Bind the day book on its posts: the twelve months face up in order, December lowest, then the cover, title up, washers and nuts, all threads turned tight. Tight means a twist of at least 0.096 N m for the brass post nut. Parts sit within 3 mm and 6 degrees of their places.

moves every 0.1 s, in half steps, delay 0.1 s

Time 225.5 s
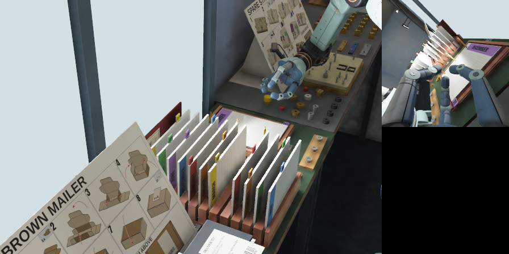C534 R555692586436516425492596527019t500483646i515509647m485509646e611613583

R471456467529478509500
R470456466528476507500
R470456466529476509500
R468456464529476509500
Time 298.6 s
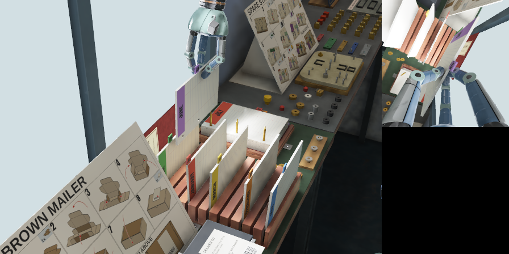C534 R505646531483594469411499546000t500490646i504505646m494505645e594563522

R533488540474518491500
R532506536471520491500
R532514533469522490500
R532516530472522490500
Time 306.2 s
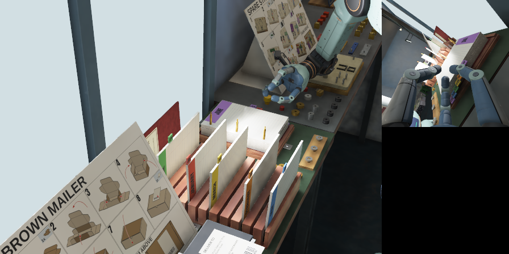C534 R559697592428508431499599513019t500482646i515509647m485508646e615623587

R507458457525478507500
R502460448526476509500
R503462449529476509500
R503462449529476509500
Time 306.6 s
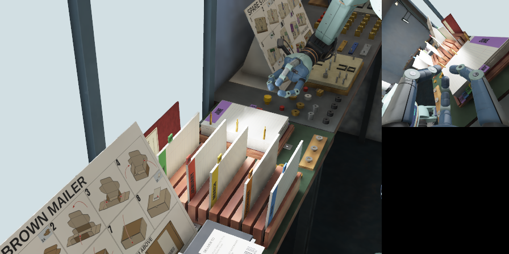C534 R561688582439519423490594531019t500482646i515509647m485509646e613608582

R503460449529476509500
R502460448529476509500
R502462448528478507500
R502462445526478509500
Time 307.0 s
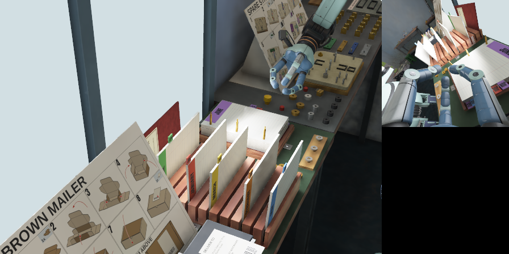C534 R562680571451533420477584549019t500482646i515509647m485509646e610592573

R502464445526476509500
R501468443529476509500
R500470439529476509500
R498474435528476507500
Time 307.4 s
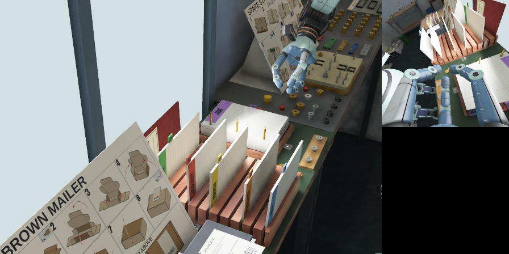C534 R562673558462548421462570561019t500482646i515509647m485508646e609577561

R497478433528476507500
R496480429529478509500
R496482426529478509500
R493486423528476507500
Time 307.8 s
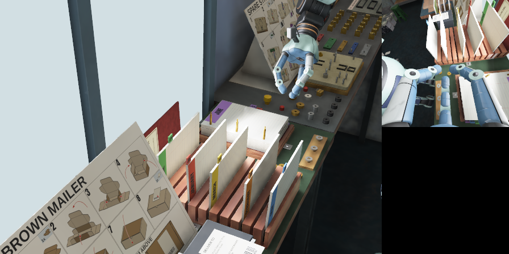C534 R562669543471563428447553567019t500482646i515509647m485508646e610564545

R492490422526476509500
R492490422528478510500
R494490420529478509500
R494490417529476509500
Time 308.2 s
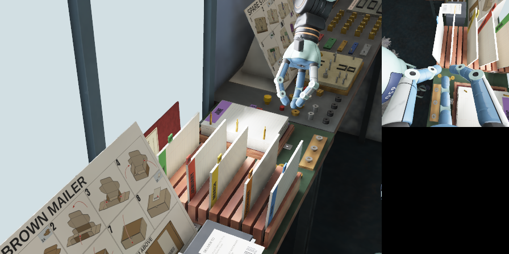C534 R560667526479576438433534565019t500482646i515509647m485508646e614554528

R492492419528476507500
R491492420528478507500
R489496419528478510500
R485512417526478509500
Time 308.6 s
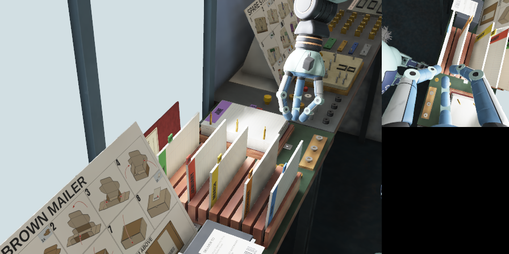C534 R559666508483587454420516558019t500482646i515509647m485508646e622548514

R479528422524480509500
R477536438519486507500
R479536452512490505500
R485528468507492502500
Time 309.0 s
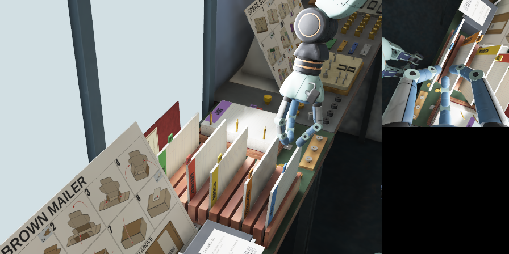C534 R555672492484593467412502548019t500482646i515509647m485508646e622548509

R490518480504496502500
R495510491
hold
hold
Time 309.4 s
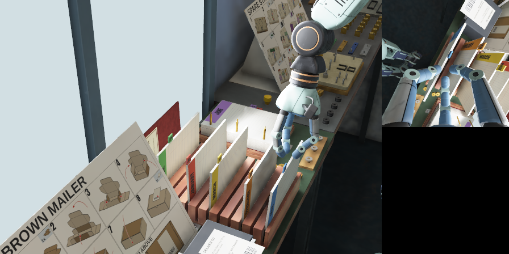C534 R553676488484594469411500546019t500482646i515509647m485508646e617549508

hold
R503510500
R506522498
R504530499
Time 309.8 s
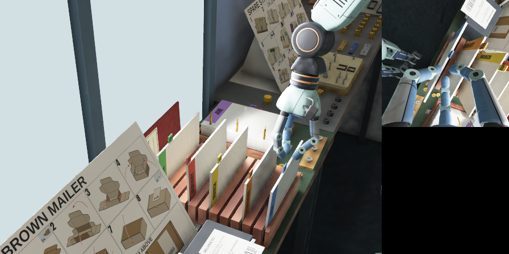C534 R553677488484594469411500546019t500482646i515509647m485508646e616549508

R501532499t500504500i495497499m504498500
R500528500
R500520500t500504500i495497500m504498500
R500512500t500504500i496497500m504498500
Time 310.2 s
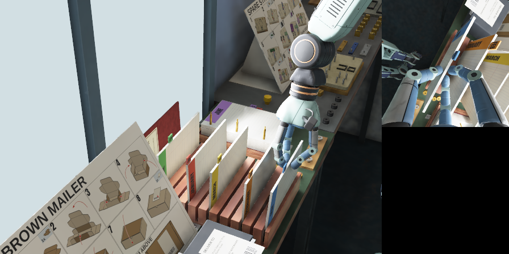C534 R553683488484594469411500546011t500486646i511507646m488507646e610551509

Rt500504500i496497500m504498500
R500502500t500499500i496497500m504497500
Ri500499500m504497500
Rm505496500
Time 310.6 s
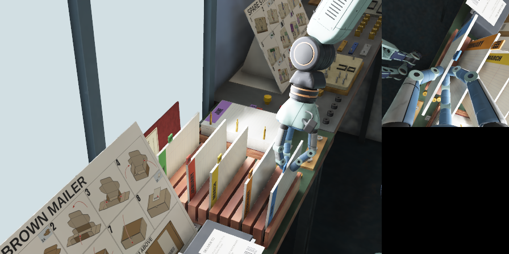C534 R553685488484594469411500546006t500486647i508505647m492506647e609552509

Rt500505498i494496497m505496497
R500498500t500515493i482489488m516490488
R501486501t500523487i473484478m525485478
R503472503t500524485i472484475m527484475
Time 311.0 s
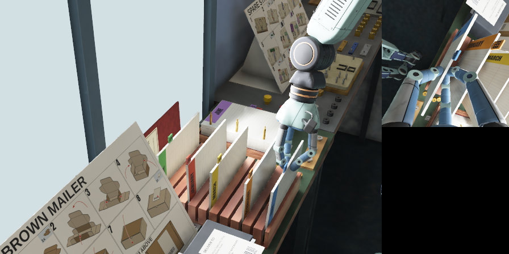C534 R553684488484594469411500546001t500488646i506503646m495504646e609552509

R505454506t500523486i472484476m526484476
R506440513
R510430520
R514422528
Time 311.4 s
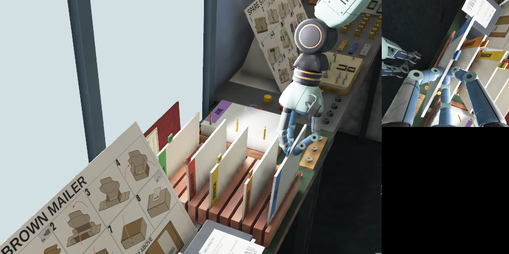C534 R555671491484594469411500546000t500488646i505503646m495504646e623547508

R519414537
R521408542
R521406542
R518410545499500499500
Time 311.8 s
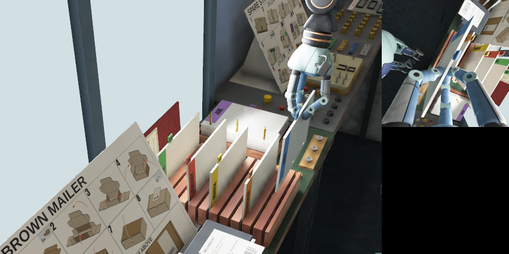C534 R559654499483594469411499546000t500488646i505503646m495504646e637545506

R508434554490506495500
R495460563481514493500
R485488564474520491500
R481506563471520491500
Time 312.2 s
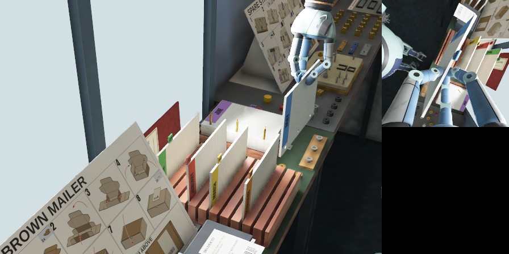C534 R560641511484591461415507552000t500489646i505503646m495504646e642545504

R479514561471520491500
R479514558472522490500
R479514558472522490500
R479514558472522490500
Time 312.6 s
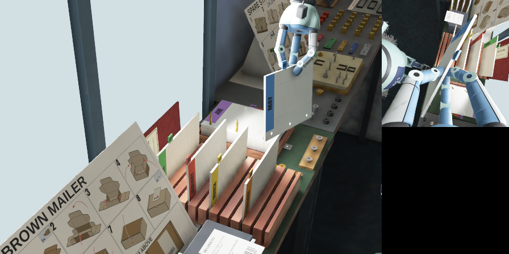C534 R556643524482581444425526561000t500489646i505503646m495504646e627547512

R479514558471522491500
R481514557472520493500
R482514558474522491500
R481514557472522490500
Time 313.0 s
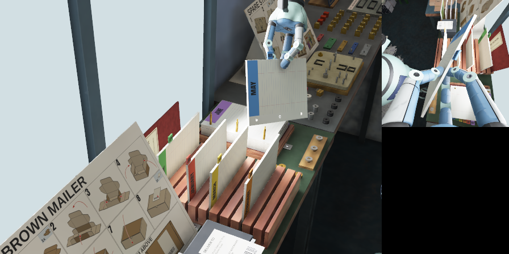C534 R551646536478569431438545564000t500489646i505503646m495504646e616553526

R481514557471522491500
R481514557471522491500
R481516557471522491500
R482516556472520493500
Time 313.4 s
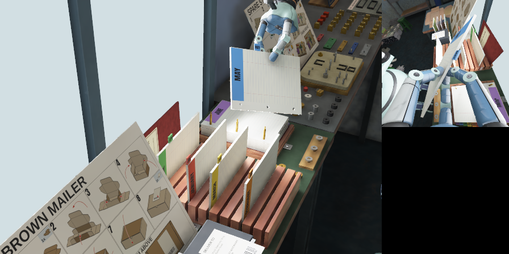C534 R547648549470554421452563561000t500489646i505503646m495504646e609562541

R484520554474522491500
R487526552472522490500
R490532546471522491500
R494538545471522491500
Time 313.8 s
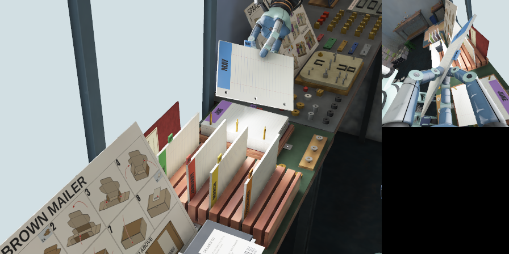C534 R543652561460539417467578552000t500489646i505503646m495504646e605573554

R499546541471522491500
R503554537471522491500
R508562533471522491500
R511568530472522493500
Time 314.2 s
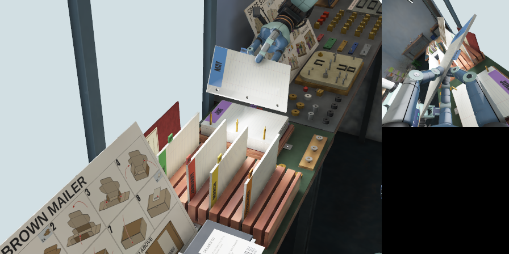C534 R543663570449523417480591537000t500489646i505503646m495504646e604586566

R514572531474522491500
R515574526472522490500
R517574525472522490500
R516572524474520491500
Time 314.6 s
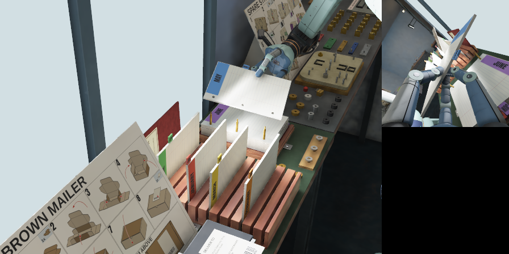C534 R545679576437509423491598519000t500489646i505503646m495504646e605601576

R511562522478518493500
R510550518481516493500
R508536512488510495500
R504522507492506497500
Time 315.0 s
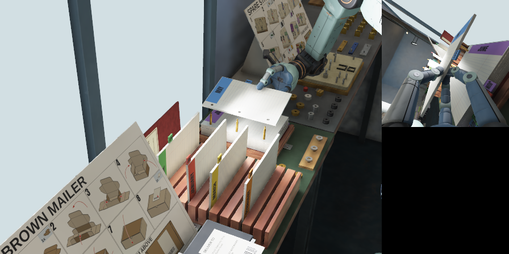C534 R548691581428501431498600503000t500489646i505504646m495504646e607615582

R503510503
hold
hold
hold
R499506501500502500500
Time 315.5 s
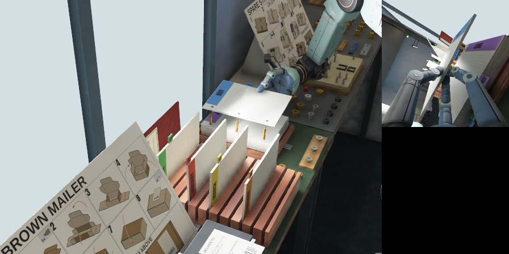C534 R548693582427500432499600501000t500489646i505503646m495504646e608618583

R499510501499504501500
R499512501
R499510501
R499510501500502500500
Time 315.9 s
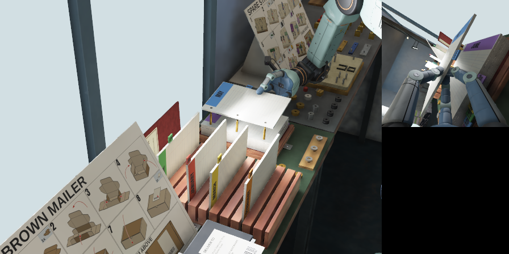C534 R548695582425499433499600500000t500489646i505503646m495504646e608620584

R500514500
R500514500
R500512500
R499512501
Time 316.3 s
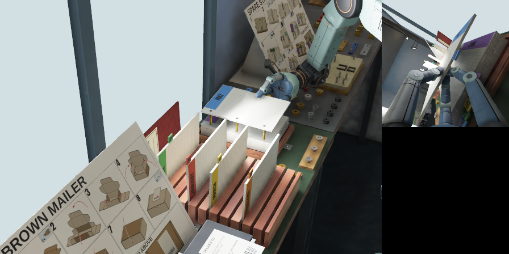C534 R548698582425499434499600500000t500489646i505503646m495504646e608622584

R499510501
R499508499
R500506497
R501506499
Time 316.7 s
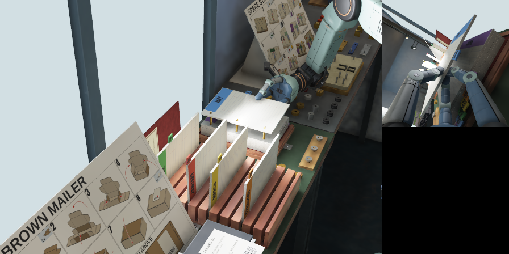C534 R548700582425499434499600500000t500489646i505504646m495504646e608624584

R501506499
R503506500
R501504501
R500504503
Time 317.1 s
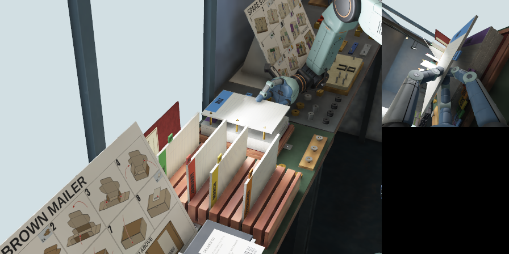C534 R548701582425499434499600500000t500489646i505504646m495504646e608626585

R499504501
R497504500
R497504500501500499500
R499502499503500497500
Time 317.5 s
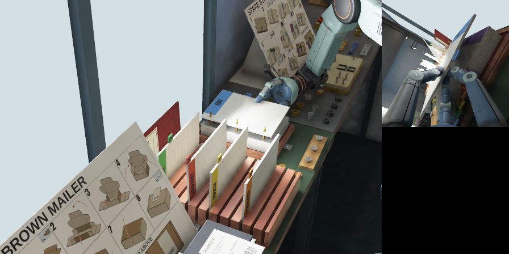C534 R548702583425499434499600500000t500489646i505504646m495504646e608627585

R500500497504500499500
R500498497
R501498499
hold
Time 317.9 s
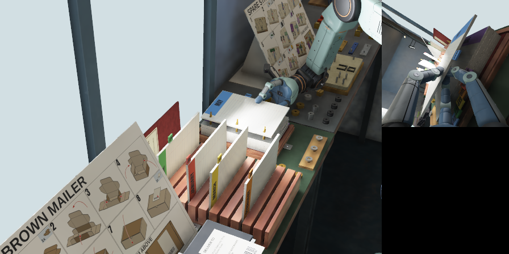C534 R548702582425501434500600503000t500489646i505504646m495504646e608625584

R500500500
hold
hold
R500500500503500497500t500512494i485491490m514491490
R500498500506500498500t500499500i499500500m501500500
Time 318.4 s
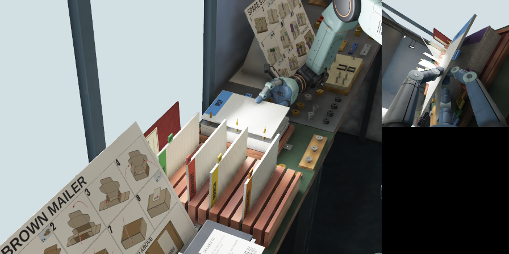C534 R548702582425501434500600503000t500489646i505504646m495504646e608625584

R500498500506500498500t500498500i502501500m498501500
R500498500504500496500t500496500i503502500m497502500
Rt500495500i507504500m493504500
Rt500494500m493503500
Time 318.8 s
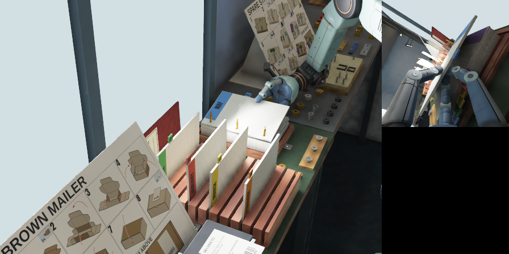C534 R548702582425506434502600506006t500485646i508505646m493505646e608622584

R508500509t500498500i506503500m494503500
R519498521t500501500m496501500
R525498528i502501500m497501500
R529496530
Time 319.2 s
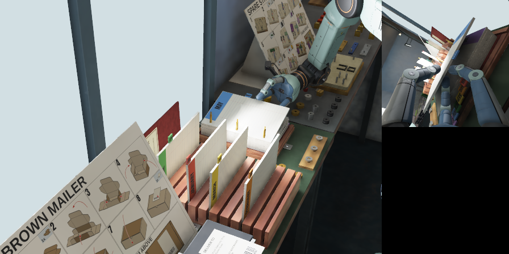C534 R550702585425506434503600507018t500481646i514508646m486509646e609623585

R531488532m499500500
R528480531503498500500
R519466521508494503500
R505454509515488505500
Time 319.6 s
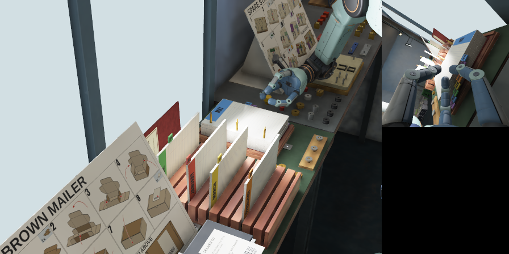C534 R556699591425507434502600508019t500482646i515509646m485509646e614623587

R486454491522482507500
R469460477526478509500
R462462469529476509500
R462464469529476509500
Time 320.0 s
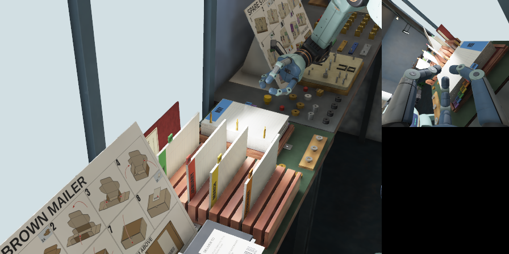C534 R554690590433514427495597523019t500482646i515509646m485509646e611614583

R462462469528476510500
R462462469528478510500
R464464468528478507500
R464464468528476507500
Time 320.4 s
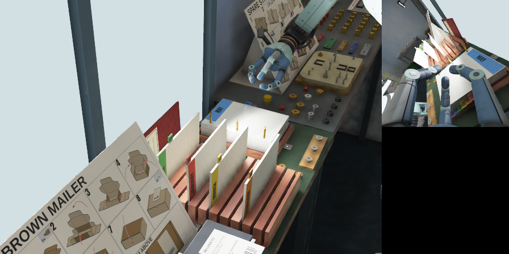C534 R546682583445527421483589542019t500482646i515509646m485509646e605604577

R464464468529476509500
R462466466529478509500
R458468462529478509500
R459472459529476509500
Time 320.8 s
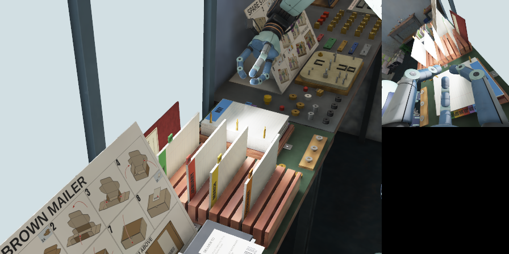C534 R538675575458542420469577556019t500482646i515509646m485509646e599593568

R457476458529476509500
R455478455528478510500
R453482450526478509500
R454484448528476507500
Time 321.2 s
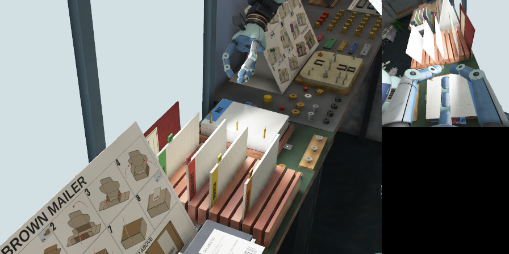C534 R529669566468557424453560565019t500482646i515509646m485509646e594585558

R452486446529476509500
R451490445529478509500
R450490443529478509500
R450490440528478510500
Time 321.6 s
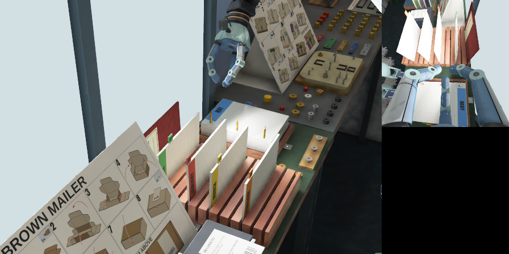C534 R518667554477571433438542566019t500482646i515509646m485509646e590579547

R450492440528478510500
R451492442529476509500
R450492440529476509500
R450496440529478509500
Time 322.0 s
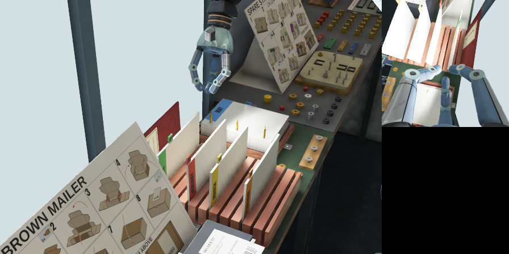C534 R508666541482583447424523561019t500482646i515509646m485509646e586575536

R450512435528478510500
R455528433526480509500
R464538441521484506500
R475538453515490505500
